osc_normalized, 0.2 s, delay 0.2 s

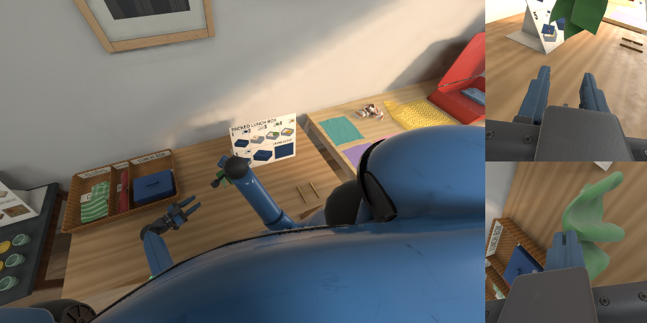R 463 -85 1070, 56 3 -83, -63 -63 -45, 2. L 406 106 927, 37 -92 -14, -93 -37 0, 37. Base. Camera 94 -24 1707, 49 -18 -85, -35 -94 0

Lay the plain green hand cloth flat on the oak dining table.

[0.000, 0.000, 0.000, 0.000, 0.000, 0.000, 0.89, -0.016, -0.076, 0.013, -0.018, -0.008, 0.062, 0.21, 0.000, 0.000, 0.000]
